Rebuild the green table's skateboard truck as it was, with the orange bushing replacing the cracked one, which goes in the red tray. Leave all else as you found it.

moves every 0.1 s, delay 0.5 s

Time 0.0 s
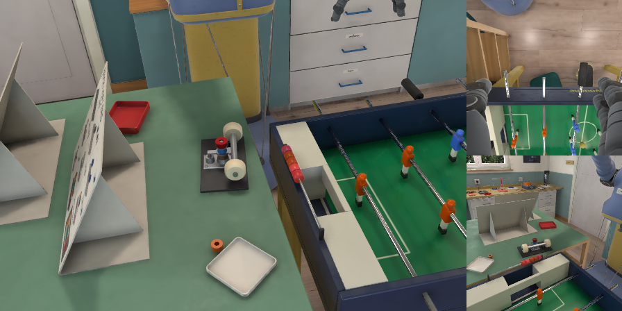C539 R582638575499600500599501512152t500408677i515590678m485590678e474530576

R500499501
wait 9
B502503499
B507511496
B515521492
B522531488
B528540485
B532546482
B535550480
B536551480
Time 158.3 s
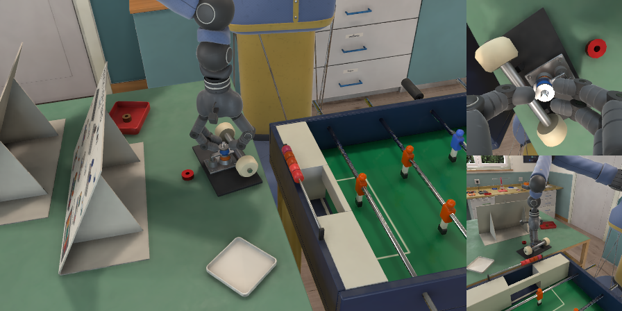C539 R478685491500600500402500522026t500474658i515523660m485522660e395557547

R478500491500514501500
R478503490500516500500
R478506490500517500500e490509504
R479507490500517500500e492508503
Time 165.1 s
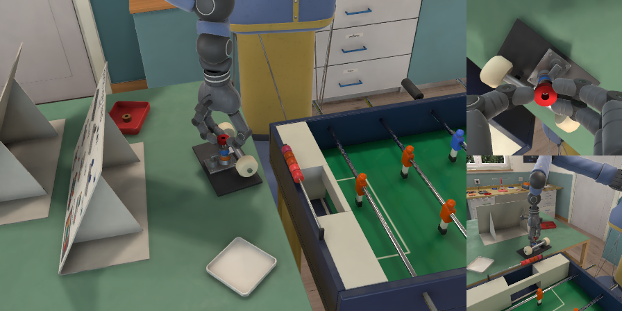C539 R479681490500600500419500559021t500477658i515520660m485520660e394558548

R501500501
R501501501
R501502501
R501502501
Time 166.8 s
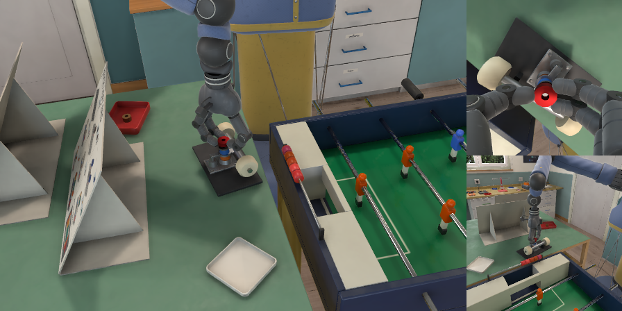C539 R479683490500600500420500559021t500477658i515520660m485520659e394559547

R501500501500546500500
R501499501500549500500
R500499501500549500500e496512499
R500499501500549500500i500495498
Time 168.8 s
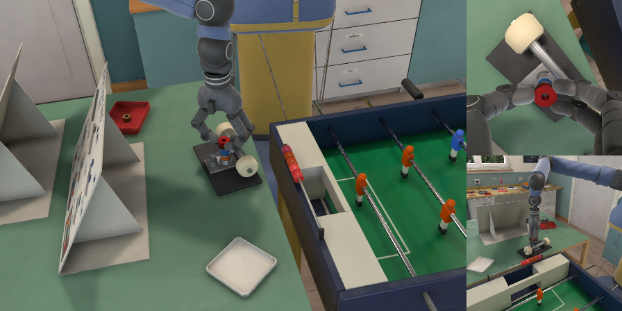C539 R479683491500600499582500443021t500477658i515520660m485520660e389573547

R501499501500534499500e504485501
R501499501500521500500e505483501
R501499501500509500500
hold
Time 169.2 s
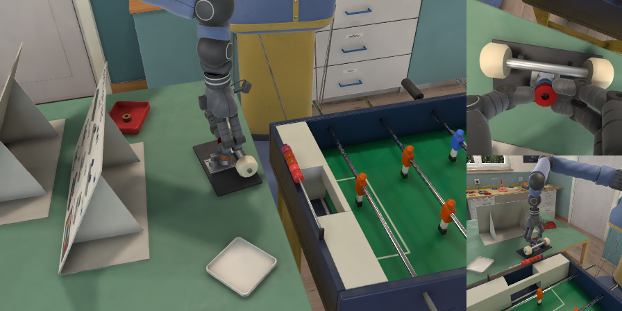C539 R479683491500600500527500404021t500477658i515520660m485520660e390572546

hold
Rt500504499i500497499m500495498e501497500
Rt500501500i500499500m500498500e503492500
Rt500499500i500501500m500501500e504491500
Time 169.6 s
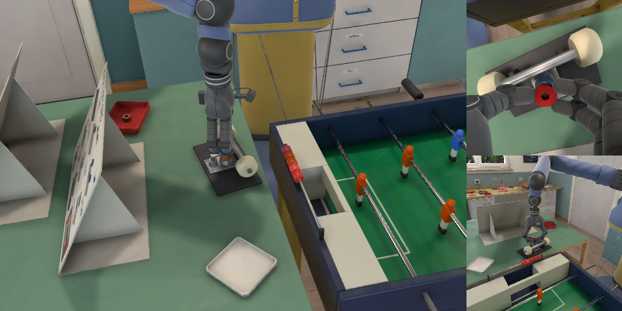C539 R479683491500600500484500401021t500477658i515520660m485520660e391566547

R501499501500499500500t500498500i500502500m500502500
R501500501500496500500t500497500i500504500m500503500e502496500
R501499501500491500500t500496500i500504500m500504500
R501498501499480500500
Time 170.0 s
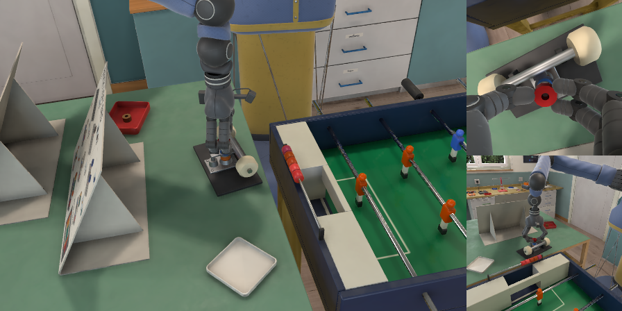C539 R479683491500600500483500401021t500476658i515520660m485520660e392564547

R501498501499468500500t500499500i500503500e502496500
R501498501500459501500m500502500
R501498501500454501500m500501500e505490500
R501499501500454500500
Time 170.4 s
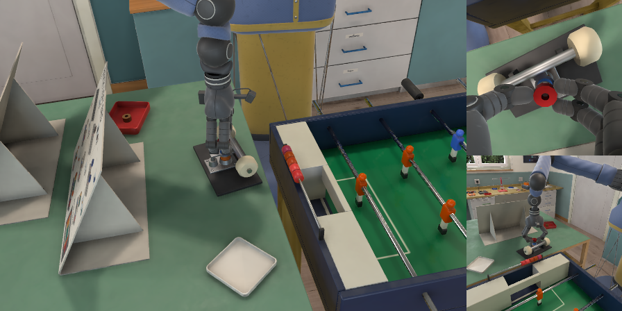C539 R479684491500600500490500401028t500473658i515524660m485524660e393561547

R500498501500455500500e501499500
R500499501500454500500
R500499500500453500500
R501499500499453501500e506490500
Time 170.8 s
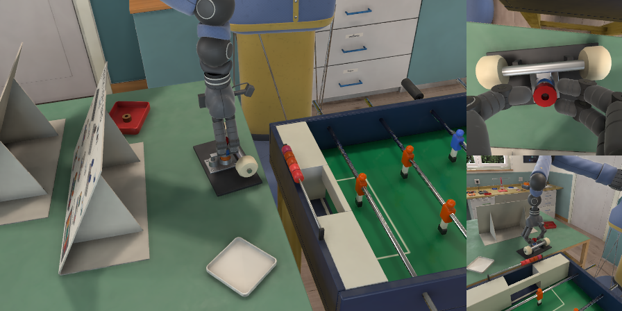C539 R479683491500600500545500411032t500472658i515526660m485526660e394557547

R501498501499452501500
R501498501500451500500e507488500
R501499500500452500500
R501498499499452500500
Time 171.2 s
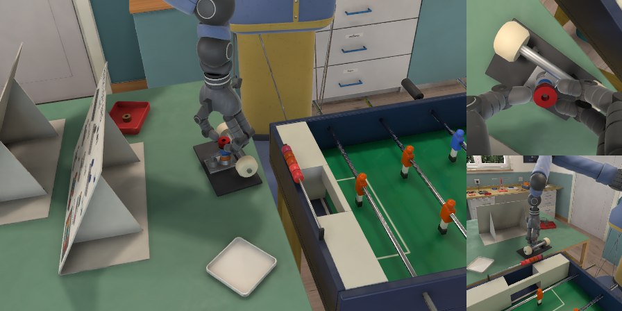C539 R478683491500600500588500453032t500472658i515527660m485526660e395555548

R501499501500452501500e508489500
R501498501500452501500
R502498500499453501500e509488500
R501498500499452500500
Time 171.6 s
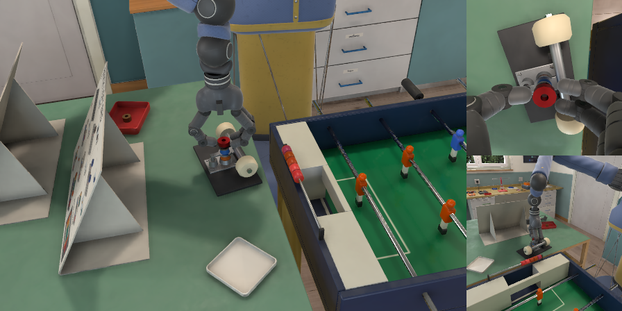C539 R478683491500600500597500523032t500472658i515527660m485526660e398549548

R501499500500451500500e510488500
R501499501500452501500
R502498501500452501500e511488500
R502498500500450500500
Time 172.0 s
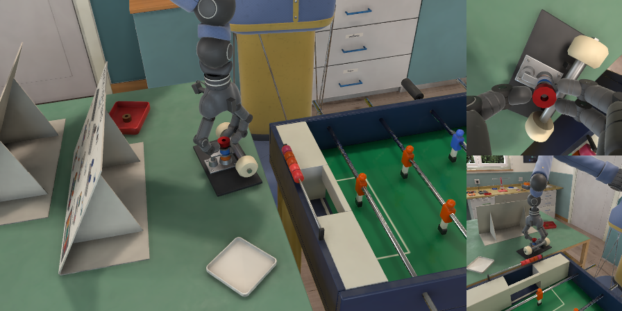C539 R478683490500600500551500586032t500472658i515527660m485526660e402544548

R501498500500449500500e512488500
R501499501499449500500
R502498501499450500500e513486501
R501499502500450500500
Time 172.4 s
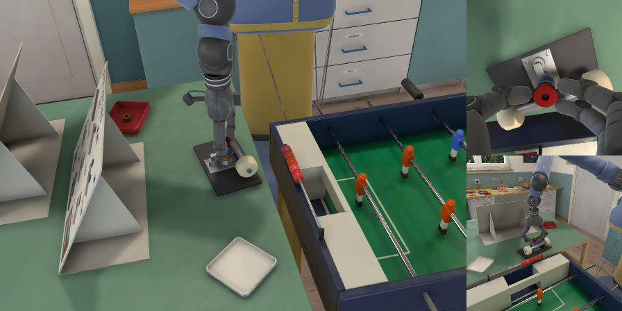C539 R479684490500600500489500599032t500472658i515527660m485526660e406538549

R501498502500450501500e516486501
R501499502500450500500
R502498501500450500500
R501498501499451500500
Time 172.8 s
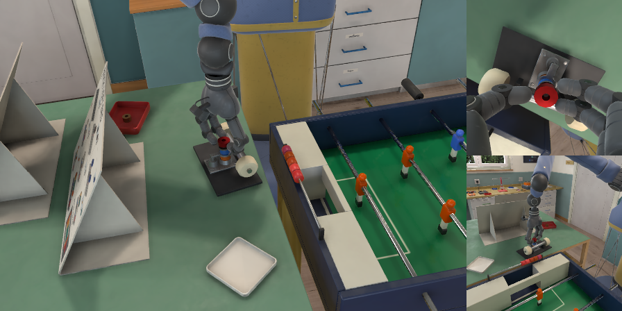C539 R479683490500600500418500557032t500472658i515527660m485526660e412531550

R501499501499452500500e506496499
R501499501500452500500e500502498
R500499501500460501500e492510497
R500499501500469501500e484516497
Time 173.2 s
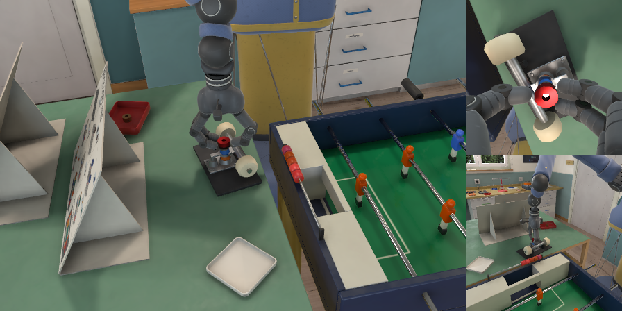C539 R479683490500600500400500494032t500472658i515527660m485526660e418525551

R500498501500481500500
Re494507498
hold
hold
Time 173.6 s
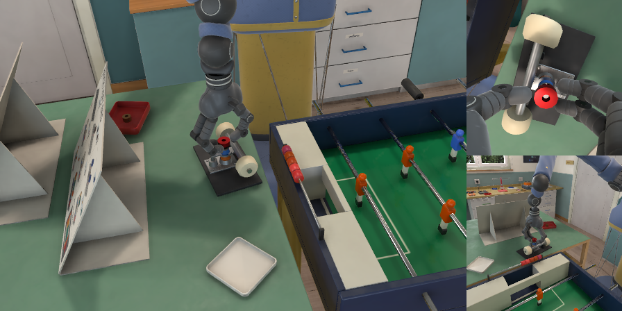C539 R479683490500600500429500430032t500472658i515527660m485526660e419524551

R501499502t500503500i500497499m500498500e496507498
Rt500506500i500495499m500495500e491510498
R500499502i500495500e490512498
R501499502500501500500i500495500m500495500e490512498
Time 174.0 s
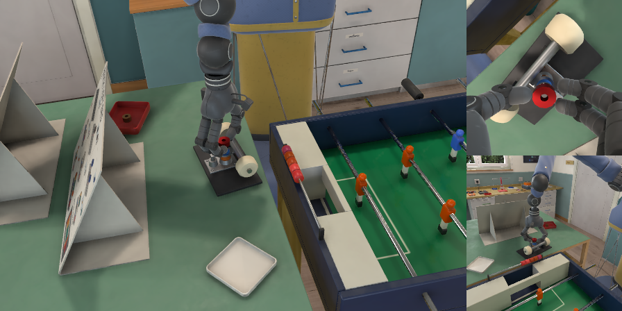C539 R479683491500600500447500415032t500472658i515527660m485526660e415527550

Rt500497500i500495500m500499500e492512497
Rt500501499i500498499m500498499e492511497
R501499501500501500500t500505497i500497498m500496498
R501499501500504500500
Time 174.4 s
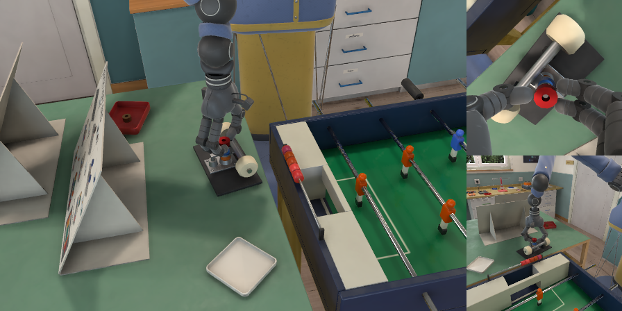C539 R479683491500600500446500416025t500475658i515523660m485523660e413530550

R501498501500513500500
R501498501500524500500t500506498i500496499m500495499
R501498500500535500500m500495498
R501498500500545500500t500507497i500495498m500494498
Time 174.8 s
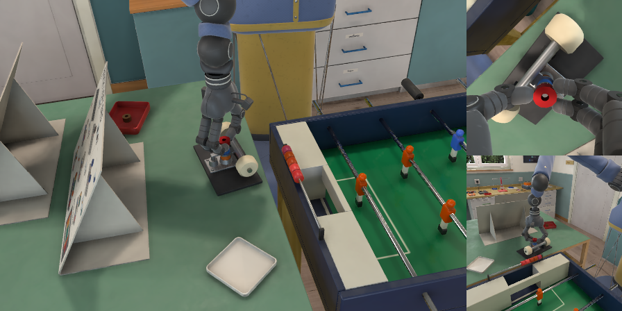C539 R479683491500600500445500416023t500475658i515520660m485522660e410533550

R501499499500549500500t500508496i500494497m500493497
R501498499500549500500i500493497e492515497
R501498499500549500500t500509496m500492497
R501498500500550500500
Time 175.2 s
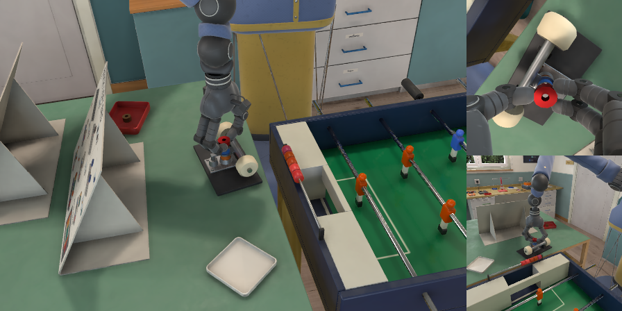C539 R479684491500600500426500433022t500477658i515520660m485521660e407536549

R501498500500549500500e491516498
R500498500500550500500
R500498500500550500500e493515498
R500498500500550500500
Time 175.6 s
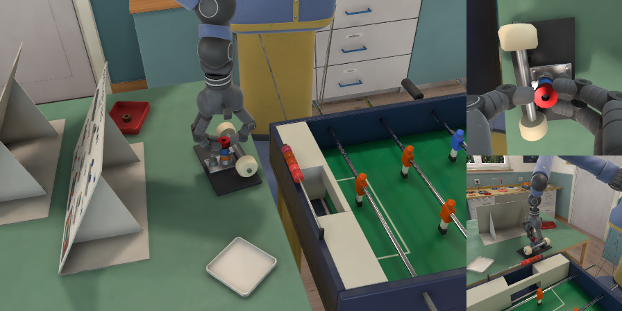C539 R479684491500600500400500500021t500477658i515520659m485521660e403543548

R500498500500549500500
R500498501500549500500e492514499
R500498501500549499500
R500498501500549500500e493514499
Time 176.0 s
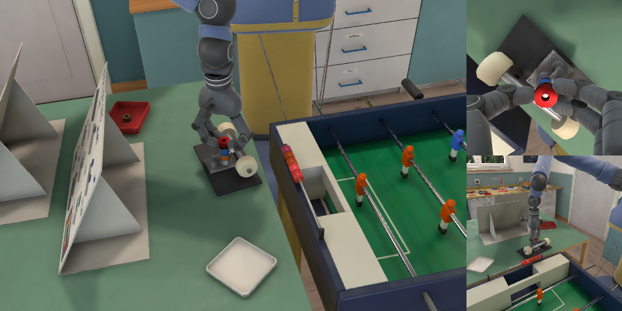C539 R479684490500600500426500568021t500477658i515520660m485521660e399549548

R500498501500550500500
R500498501500550500500e495512499
R499498502500550500500
R500498502500548500500
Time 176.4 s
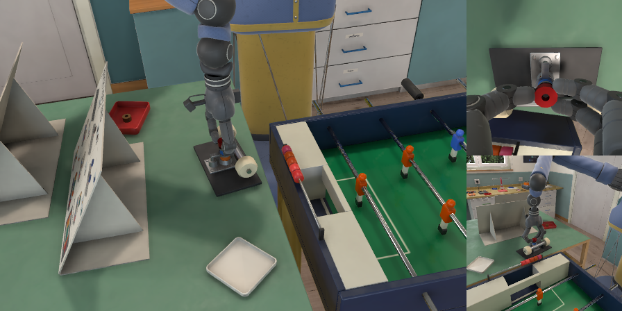C539 R478684490500600500500500600021t500477658i515520660m485521660e395555548

R500498502500548499500e495512500
R501498502500548500500
R501498502500547500500
R501498502500547500500e495511500
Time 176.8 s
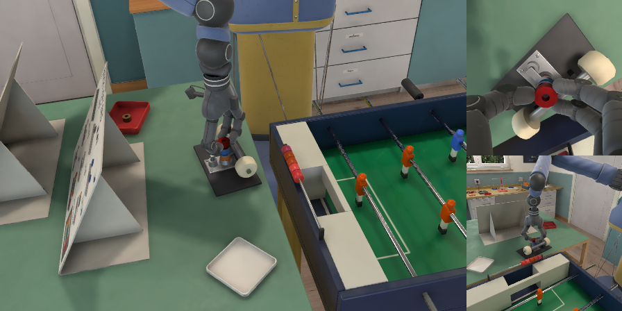C539 R478684490500600500569500573021t500477658i515520660m485521660e393560547

R500498502500548500500
R501498502500547500500
R502498502500547499500e496511500
R502498502500547499500
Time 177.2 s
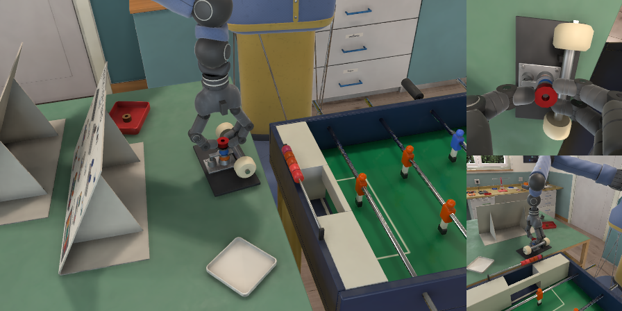C539 R478684491500600500599500510021t500477658i515520660m485521660e391565547

R502498502500547500500
R502498502500547500500e499508499
R502498502500547500500
R502498501500539500500e501496500
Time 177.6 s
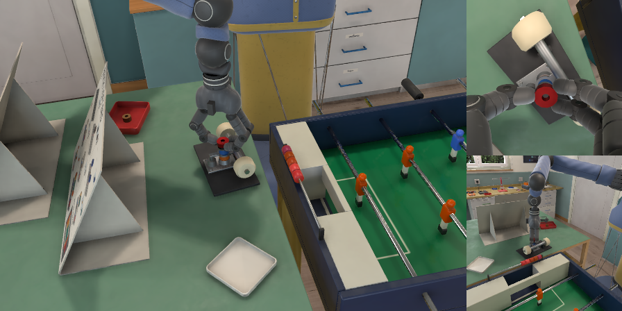C539 R478684491500600500587500450021t500477658i515520660m485521660e389569547

R502498501500530500500e506482500
R502498501500517500500
R502498501500507500500
hold
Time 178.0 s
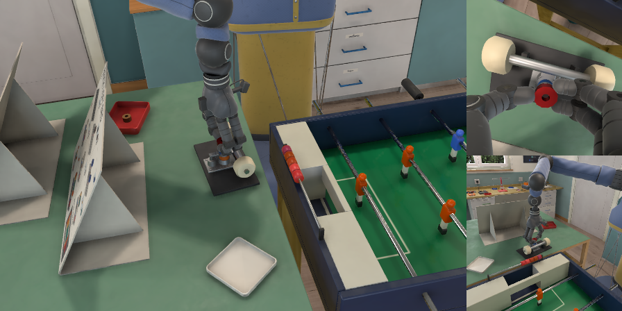C539 R478684491500600500533500406021t500477658i515520660m485521660e389572547

hold
hold
hold
hold
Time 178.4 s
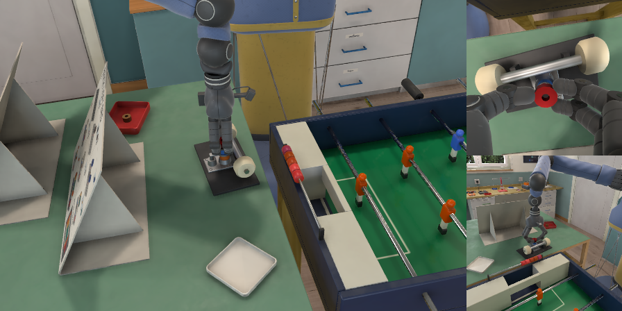C539 R479684492500600500496500400021t500477658i515520660m485521660e391568547

R501497501
Re501498500
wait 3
Rt500504499i500496499m500495498e501497500
R501498501500499500500t500501500i500499500m500499500e501493501
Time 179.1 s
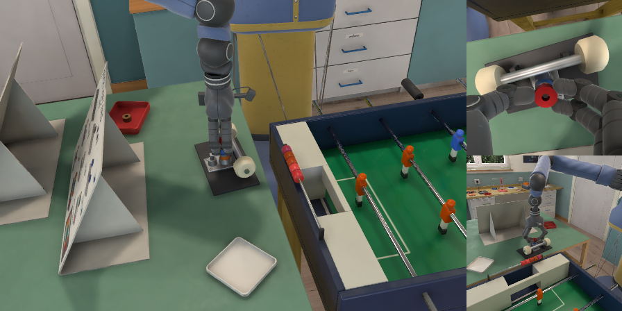C539 R479684491500600500496500400021t500477658i515520660m485521660e391567547

Rt500499500i500501500m500501500e502491501
R501498501500499500500t500497500i500503500m500503500e502491501
R500498501500496500500t500496499i500504499m500504499e501494501
R501498501500491500500i500504499m500504499
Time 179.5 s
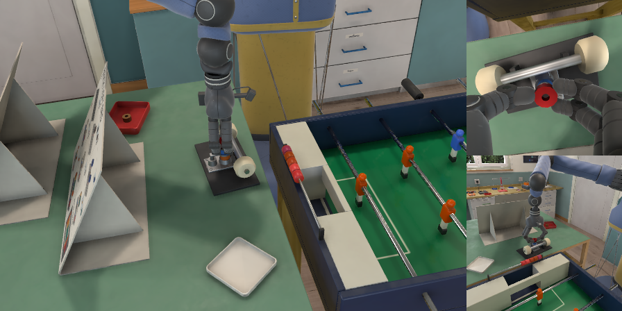C539 R479684491500600500496500400021t500477658i515520660m485521660e391566547

R500499501500480500500m500503500
R500499501500468500500t500499500i500502500
R500498501500459501500e502492501
R500498500499455501500t500500501e505487501
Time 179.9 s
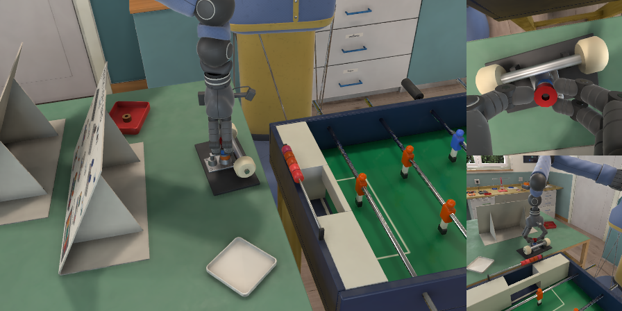C539 R478684492500600500498500400026t500475659i515523660m485523661e392562547

R501499500499454500500
R500498500500456500500e500499500
R500499500500457501500
R500499499500454501500
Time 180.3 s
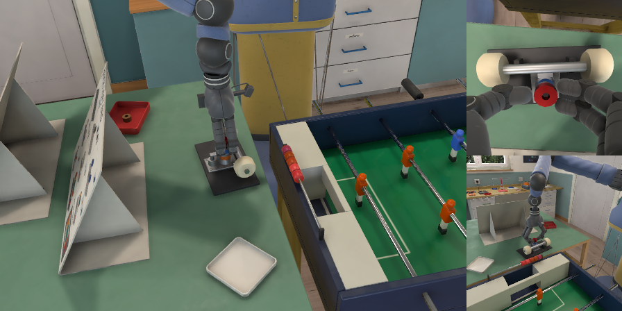C539 R478684492500600500533500406032t500472658i515526660m485526660e393559548

R501499500500452500500e505492500
R501498500500452500500
R501498500499452500500
R501498500499452501500e507489500
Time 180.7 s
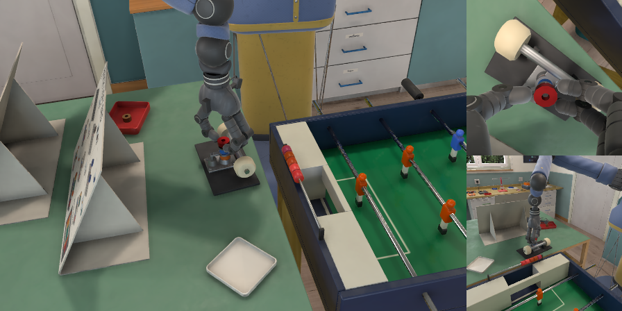C539 R478683491500600500585500448032t500472659i515526660m485526660e394556548

R501499500500452501500
R502498499500452501500e510488499
R502499500500451500500
R502498500500452500500e509488500
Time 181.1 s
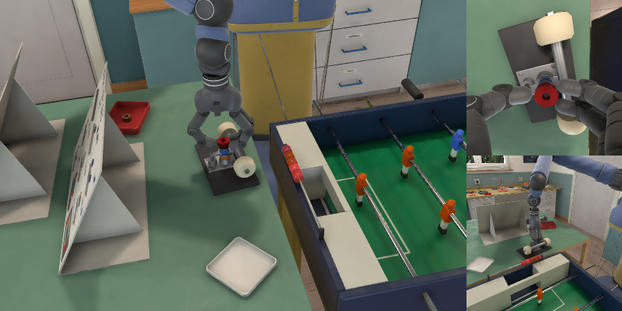C539 R478683491500600500599500516032t500472659i515526660m485526660e396552548

R502498500499452500500
R502498501499451500500
R502498501500450501500e511487500
R503498501500449501500
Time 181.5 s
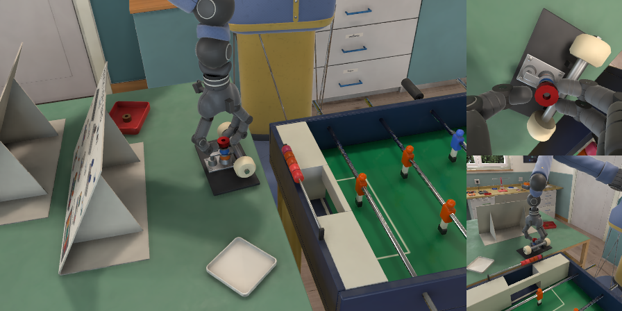C539 R478684490500600500563500578032t500472659i515526660m485526660e400546548

R503499501500450501500e513486500
R501499501499450500500
R502498501500450500500e513487500
R502498502500449500500
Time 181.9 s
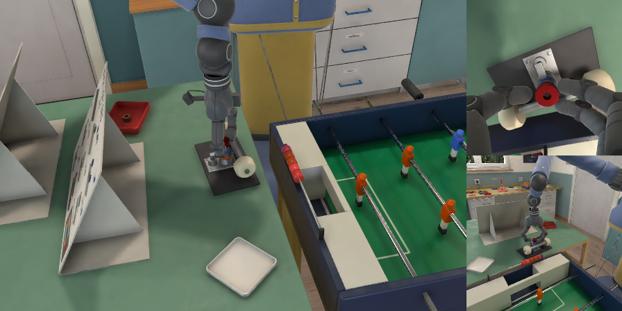C539 R478684490500600500485500599032t500472659i515526660m485526660e405540549

R502498502500449500500e514486501
R501499502499449500500
R501498502499450500500
R501499503500450501500e516487500
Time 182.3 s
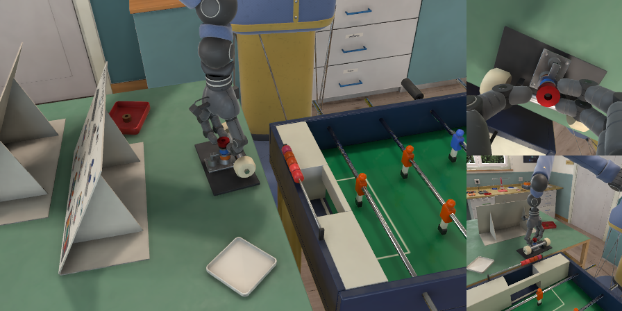C539 R479684490500600500427500569032t500472659i515526660m485526660e410533549

R500499502500450501500
R500498502500450500500e506496500
R500498502500457500500e492508499
R500498501500467500500e483516497
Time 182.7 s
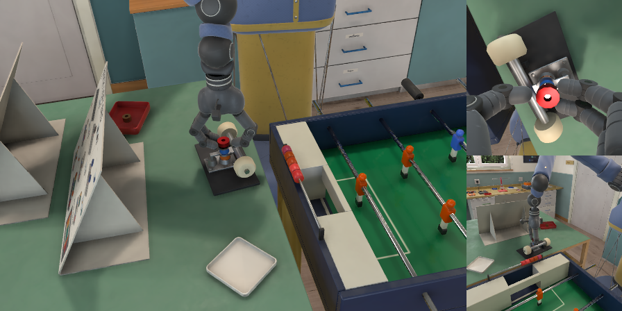C539 R479684490500600500400500499032t500472659i515526660m485527660e416527550

R500499501500479500500e485515497
R501499501500491500500
hold
hold
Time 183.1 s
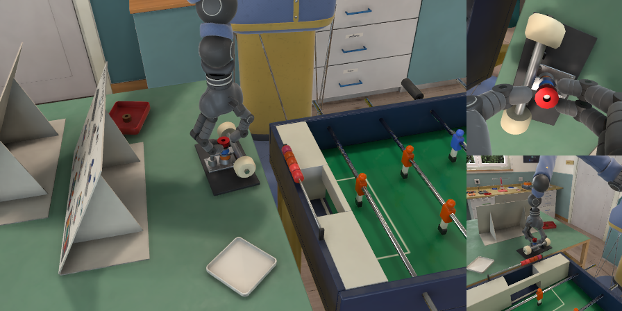C539 R479683491500600500427500432032t500472659i515526660m485527660e419524551

Rt500501500m500499500
R500499501t500505500i500495501m500495500e494508498
Rt500505500e490511498
R499499502t500504500i500495500m500495500e490512498
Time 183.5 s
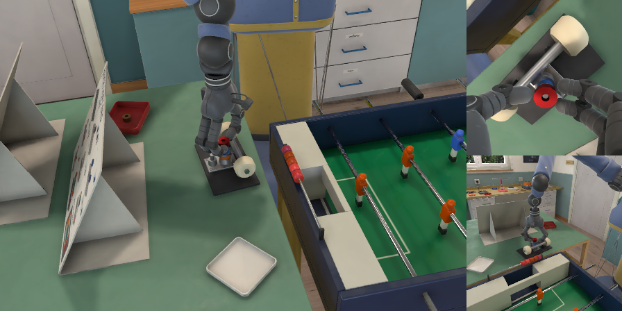C539 R479684491500600500447500415032t500472659i515526660m485527660e416527551

R500499502500501500500t500498500i500494500m500499500e490512498
Rt500498499i500499499m500499499e491513497
Rt500502498i500498498m500496498e491512497
R501499501499501501500t500507497i500496498m500494498
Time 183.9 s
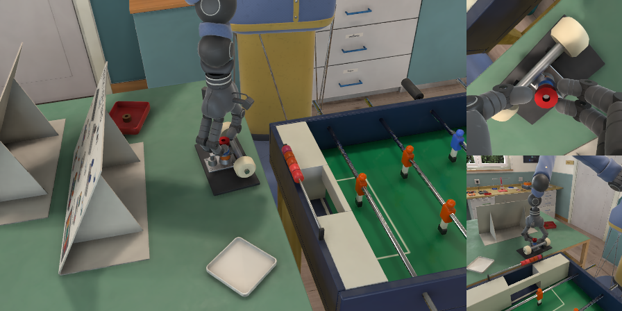C539 R479683491500600500447500415027t500475659i515524660m485524661e413529550

R501498501499504500500i500495498m500495498
R502498501500513500500t500506498i500495498m500494498
R501498500500524500500t500506498i500495498
R501498500500535500500i500494498
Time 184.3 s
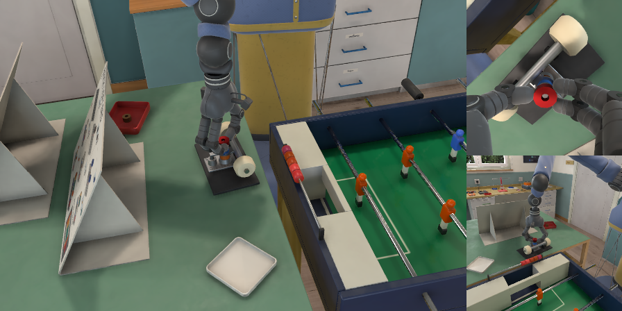C539 R478684492500600500446500416025t500474658i515521660m485522660e409533550

R501498500500545500500t500508497i500494498m500493497
R502498500500548500500t500508496i500493497m500492496e491517497
R502498500500549500500t500509496
R501498500500550500500e491516497
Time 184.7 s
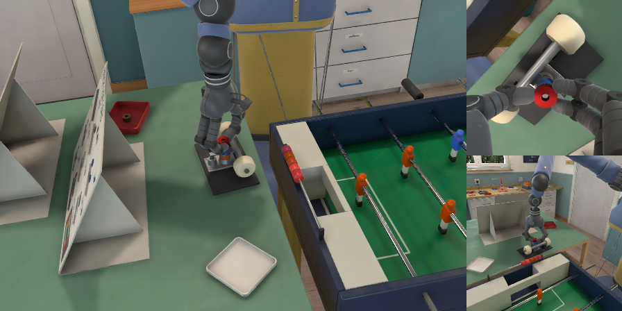C539 R479684491500600500431500428021t500476658i515520660m485521660e408535550

R501498499500549499500
R500498499500549499500e491515498
R500498500500549500500
R500498500500549500500
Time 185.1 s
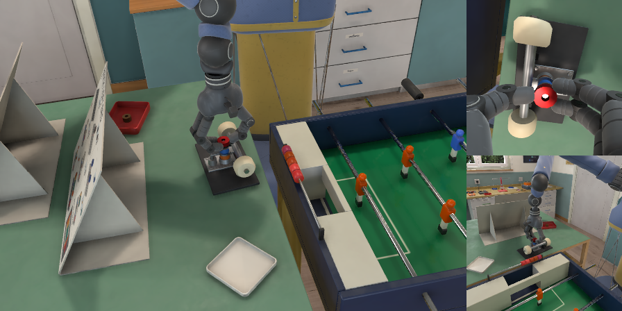C539 R479684491500600500401500490021t500477658i515519660m485521660e403541549

R500498500500550500500e493516498
R499498501500550500500
R500498501500550500500e493514499
R500498501500549499500
